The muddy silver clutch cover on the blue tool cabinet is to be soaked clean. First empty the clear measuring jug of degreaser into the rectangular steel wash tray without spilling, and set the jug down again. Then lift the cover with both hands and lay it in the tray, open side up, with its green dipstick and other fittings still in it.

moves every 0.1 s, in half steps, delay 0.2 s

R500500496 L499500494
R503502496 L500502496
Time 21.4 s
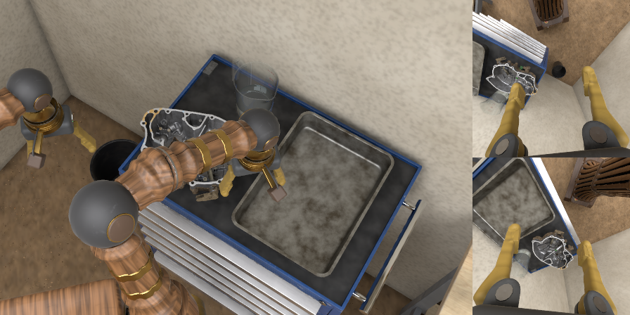C563 R509762365500600498402499479100e456684313 L415753378499600500402499479100e368697315

R503514496e501528533 L500514496e509546531
R501532497e501546531 L500534496e509564531
R500552496e501562533 L500554496e508580532
R500566496e502568535 L500566496e506586533
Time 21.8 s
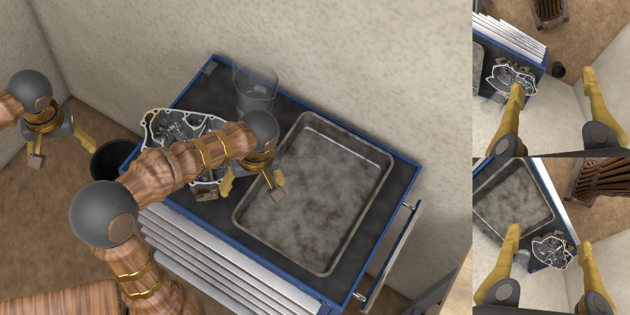C563 R509763365500600498402500479100e456685314 L415754378499600500402499479100e368697315

R503564496e502568535 L500564496e505584531
R503558496e501566533 L500558496e507584530
R503552496e501566531 L500554496e509582529
R502552495e501566531 L502554495e509582529
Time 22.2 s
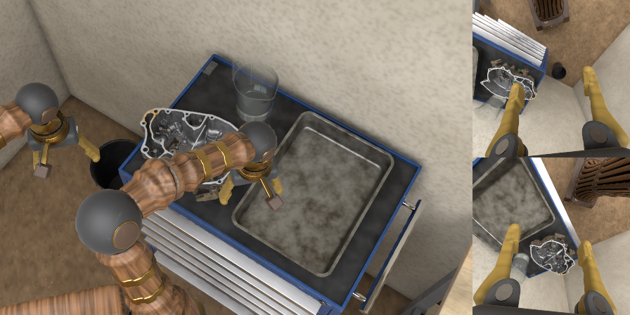C563 R509774365500600498402499479100e456695314 L415765378499600500402499479100e368708316

R500552496e501566531 L502554495e509582529
R501550497e501566531 L500552496e508582528
R501542497e500566527 L500544496e508582528
R503528496e500554527 L500530496e508570528
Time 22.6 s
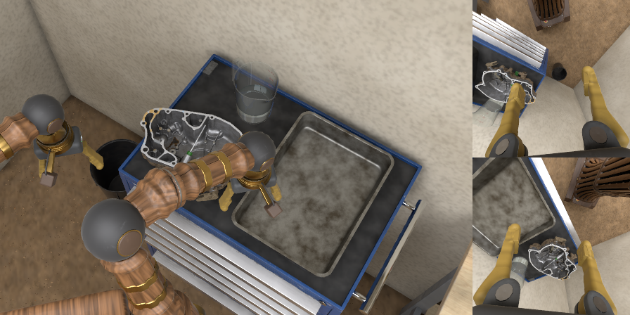C563 R509783365500600498402499479100e456704314 L415774378499600500402499479100e368717316

hold
hold
hold
hold
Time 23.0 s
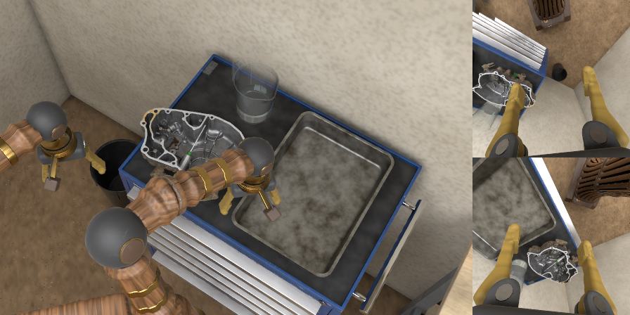C563 R509786365500600498402500479100e456709313 L415778378499600500402499479100e368722316

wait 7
R503500496499498498500
R508502498494494492500
R515506499485488485500e500518547
R524508503479482477500e500522556
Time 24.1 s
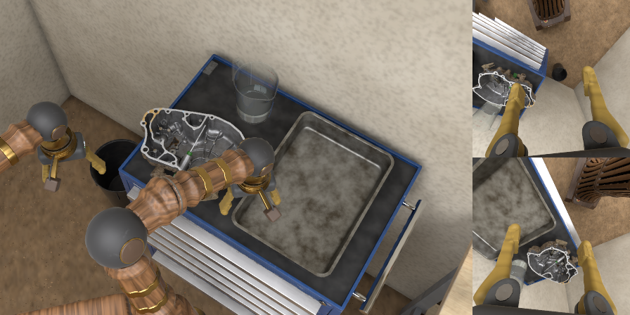C563 R510787365501600497403500478100e456710314 L415778378499600500402499479100e368722316

R533510508473474469500e502526564
R544510515466466461500e498534573
R551508528460460453500e496540583
R555504546459452447500e495548590
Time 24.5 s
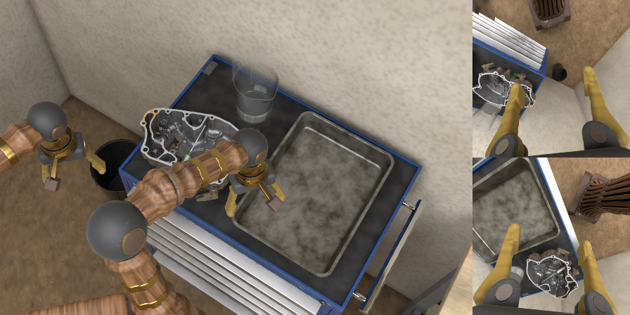C563 R513788366513598487406508468100e455711317 L415778378499600500402499479100e368722316

R557498565456444442500e494554593
R552496588457436439500e494562596
R543494613458430436500e494570598
R529496638461424434500e495576599
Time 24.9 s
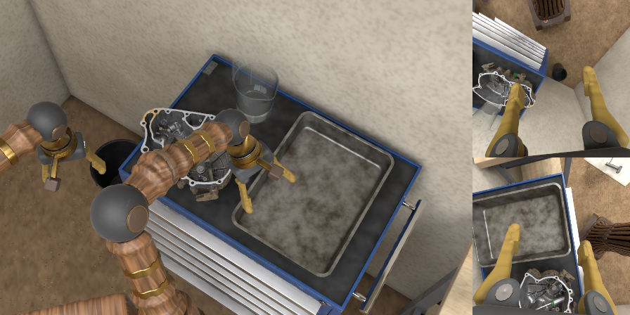C563 R522789374545585472423522440100e455715326 L415778378499600500402499479100e368722316

R510498662467420436500e495582599
R488506680470416439500e496588597
R464514690475414443500e499592593
R441524693478412448500e499596589
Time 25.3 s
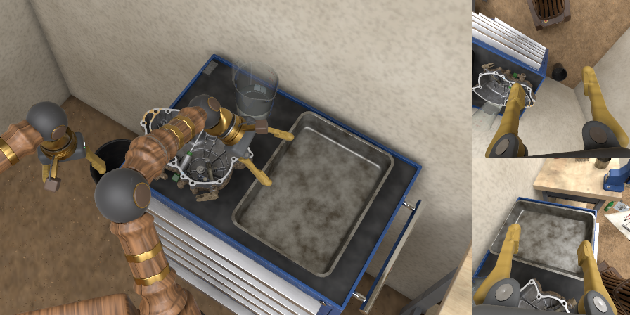C563 R527789400583553486469524408100e453726340 L415778378499600500402499479100e368722316

R420532688482414453500e500598581
R401540678486416460500e500598574
R390544661490422464500e504598568
R384546641493426470500e506594563 L499498494
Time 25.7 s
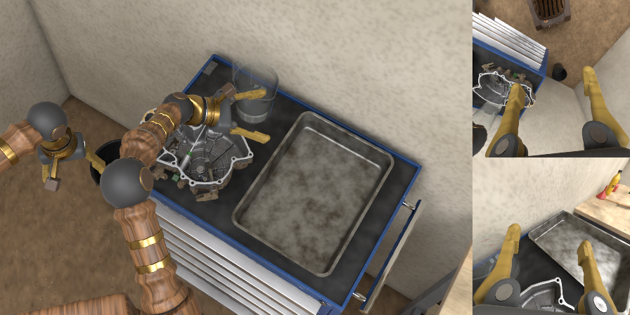C563 R518793427593532518513515402100e453734348 L415778379499600500402499479100e368722316

R387546620496434475500e508590554
R393542598497440481500e507584548
R403538578499450485500e509580543
R418530559500458487500e508572537
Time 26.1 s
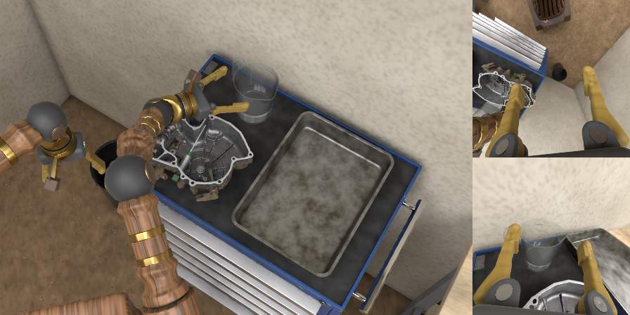C563 R498801453582519554555504416100e452746356 L415778378499600500402499479100e368722316

R435522540500468491500e510566536
R458514524499478494500e510556528 L500500496
R476506510
hold
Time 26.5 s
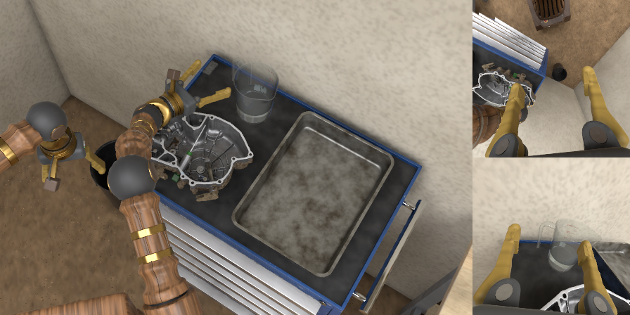C563 R487806462571515569570500429100e452751359 L415778378499600500402499479100e368722316

hold
hold
hold
hold
hold
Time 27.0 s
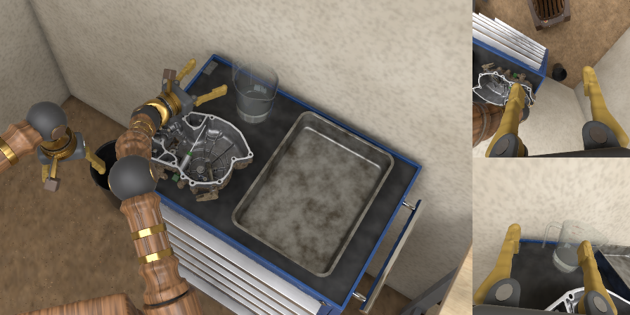C563 R485806463569514571572499430100e452752359 L415778378499600500402499479100e368722316

hold
R501496493
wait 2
R501498493
hold
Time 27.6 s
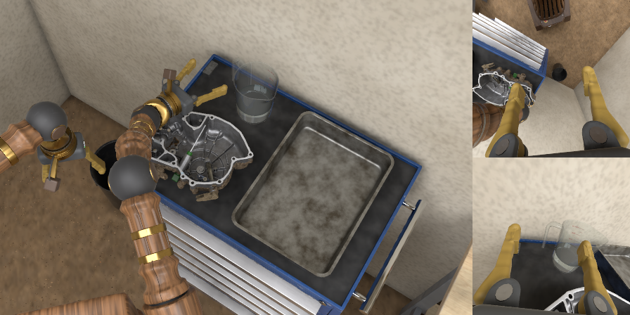C563 R486806463569514571572500430100e452751359 L415778378499600500402499479100e368722316

hold
R501502497502498499460
R502504499502498499460
R505512506502498499460
R507516510500500500460
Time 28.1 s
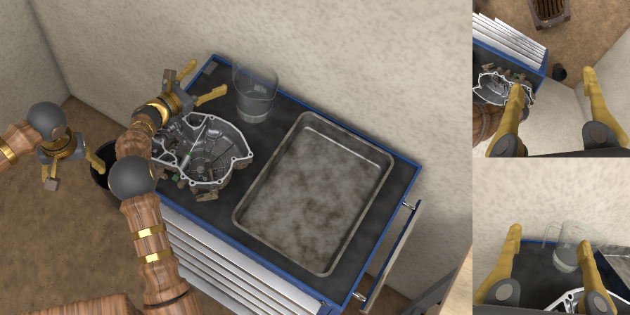C563 R486806463569514571572500430081e452752359 L415778378499600500402499479100e368722316

R512522514501500502470
R514526518
R523528522
R530532527502498499500
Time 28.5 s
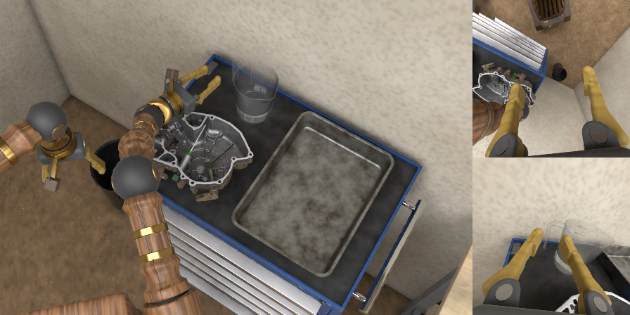C563 R487810466569514571572500430031e454756361 L415778378499600500402499479100e368722316

R542532532
R545532535
R547526534
R545520531
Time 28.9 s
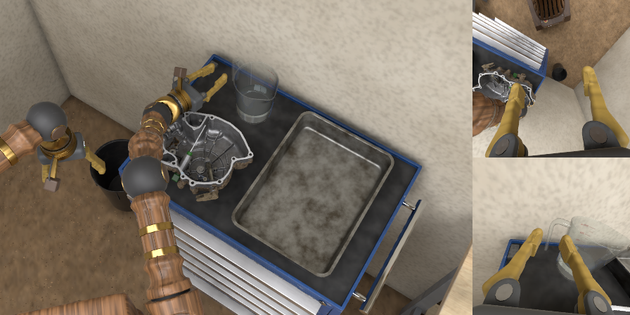C563 R492815471569513571572500430031e456762364 L415778378499600500402499479100e368722316

R542514525500500500500
R538508521
R529502512
R522498500500500500500
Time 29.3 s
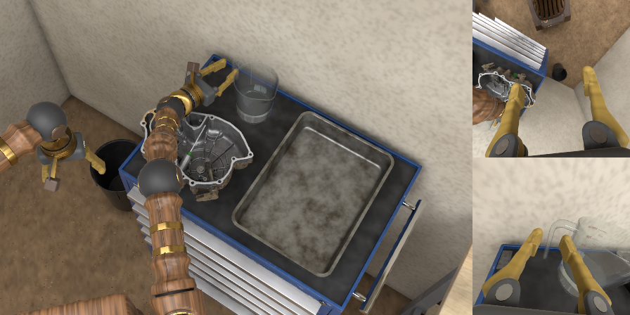C563 R499818478569513571572500430031e463773368 L415778378499600500402499479100e368722316

R514496488
hold
R502494478
hold
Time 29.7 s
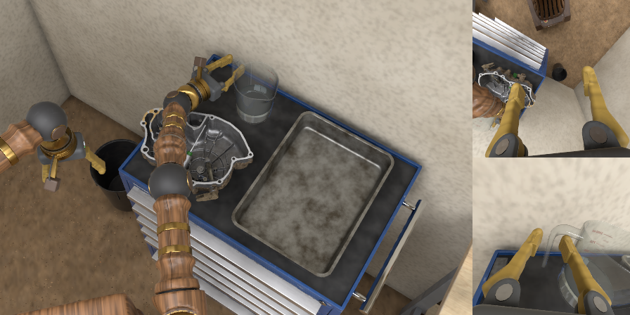C563 R503819482570514570571500430031e467780369 L415778378499600500402499479100e368722316

R500494478500500500469
hold
R499496476
hold
hold
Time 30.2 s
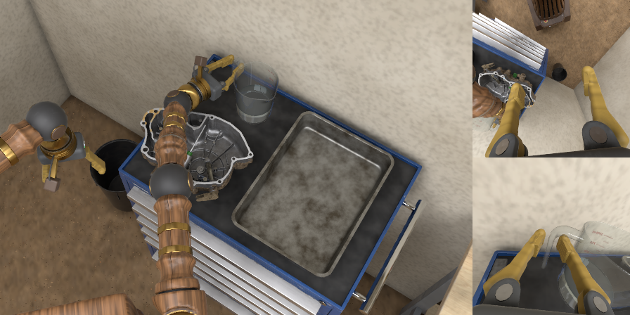C563 R503819482570514570571500429014e468781369 L415778378499600500402499479100e368722316

hold
R500496475
hold
hold
R499490476501498502500
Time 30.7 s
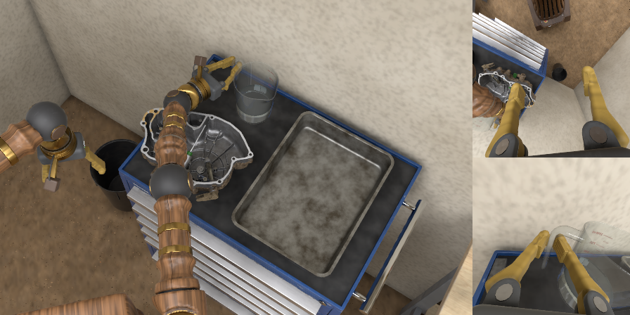C563 R503819482570514570571499429009e468781369 L415778378499600500402499479100e368722316

R499480476
R498462474501496502500
R495438473
R493408470
R490390464e501444493
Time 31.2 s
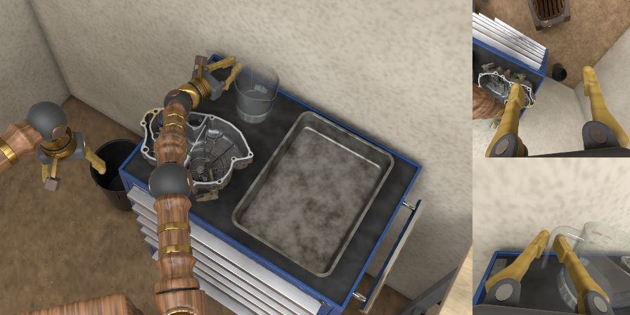C563 R503818482570514570571501430009e467778369 L415778379499600500402499479100e368722316

R497388454499502498500e502438487
R505394445502506499500e506442486
R528410436507512501500
R546428429512520505500
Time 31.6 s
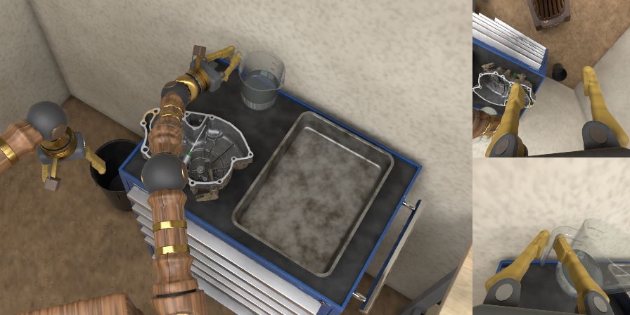C563 R502802479569514571572502431009e466762366 L415778379499600500402499479100e368722316

R571448420518528509500
R590466413522534511500
R602476406524538512500
R606480404525540514500
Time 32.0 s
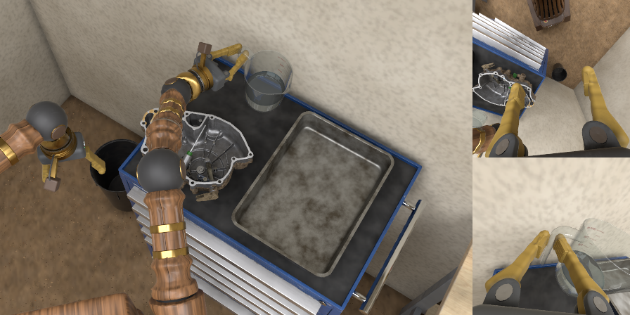C563 R510789468576512564563511423009e467746360 L415778378499600500402499479100e368722316

R605482403525542514500
R602482406526540516500e541508510
R591484414528536515500e540510511
R576482425532528515500e536508508
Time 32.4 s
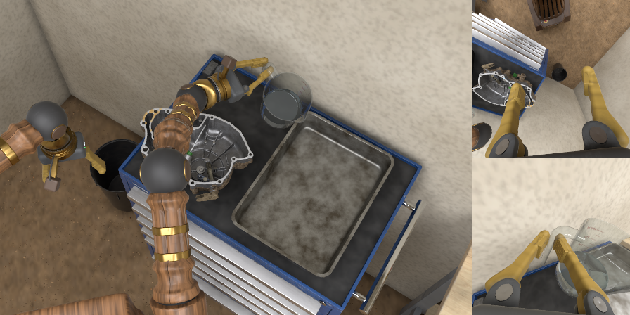C563 R524787456585511551547525416009e469741357 L415778378499600500402499479100e368722316

R552482439537520515500
R534480453541512515500
R518480466540506513500
R510484472535502511500
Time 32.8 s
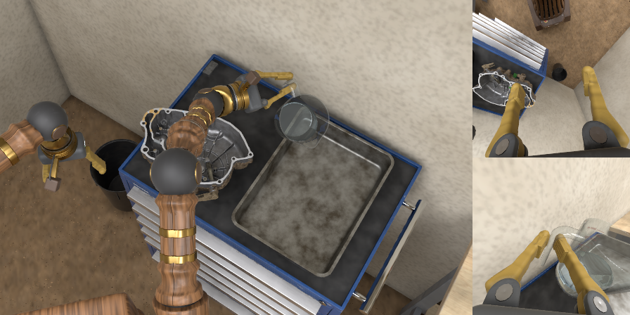C563 R537785444592512538529544415009e475737355 L415778379499600500402499479100e368722316

R505486479527502509500
R502488483519502506500
hold
hold
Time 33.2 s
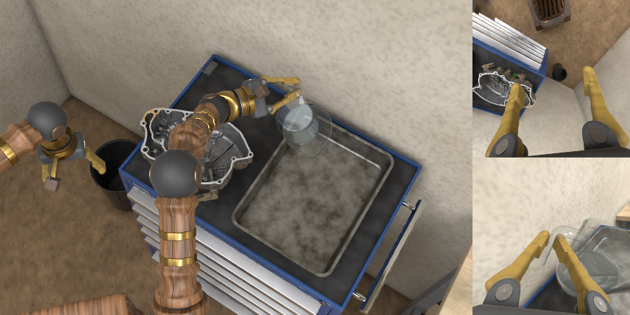C563 R540783439592510538523564427009e475733352 L415778378499600500402499479100e368722316

hold
hold
hold
hold
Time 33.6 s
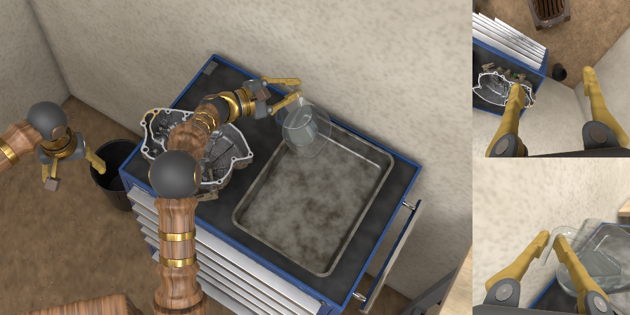C563 R540782439592510538522567429009e474733352 L415778379499600500402499479100e368722316

R499496494
R498496492
hold
hold
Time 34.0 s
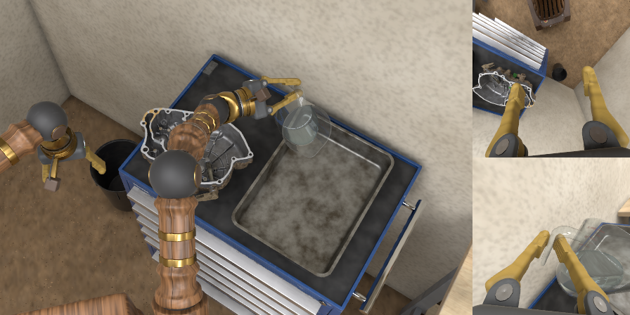C563 R540782439592510538522567429009e474733352 L415778379499600500402499479100e368722316

hold
hold
R502494490504498500500
R502494486510498502500
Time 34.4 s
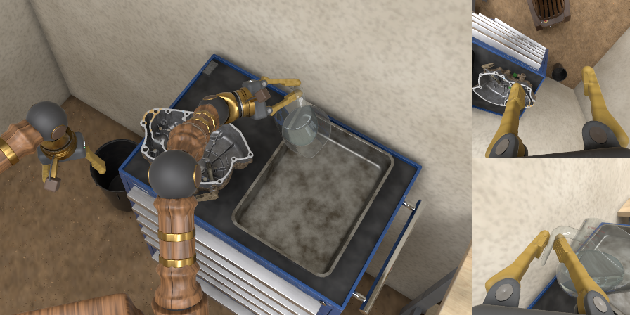C563 R539782438592510538522567429009e474733352 L415778378499600500402499479100e368722316

R505494479520500503500
R507494474526500507500
R508496469530502509500e506514512
R508496469528500510500
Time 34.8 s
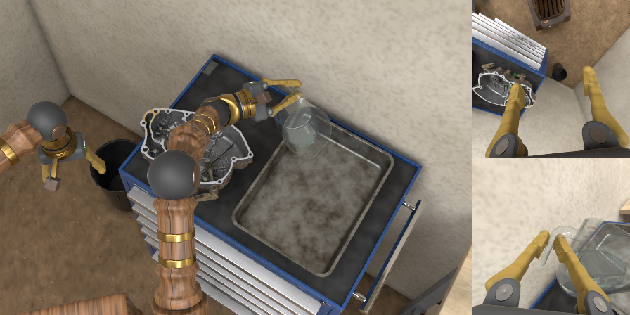C563 R540782437592509539522571433009e474732351 L415778378499600500402499479100e368722316

R508498469525502509500
R508498469524500508500
R508498469523502506500
R508500469523500506500
